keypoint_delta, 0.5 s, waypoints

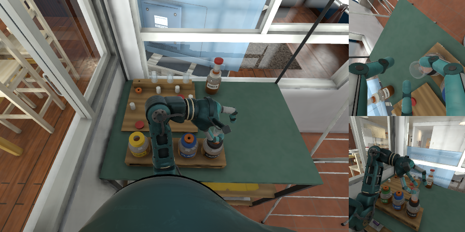R 160 475 295, 65 75 11, -74 66 -10, 55, tips 0 -36 153, 31 18 152, -31 18 152. Base. Head -8 55. Camera 729, 0 82 57, 100 0 0

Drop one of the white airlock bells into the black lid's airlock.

R470504590488509531480508509t500500500i500500500m500500500 B500500500 E501500
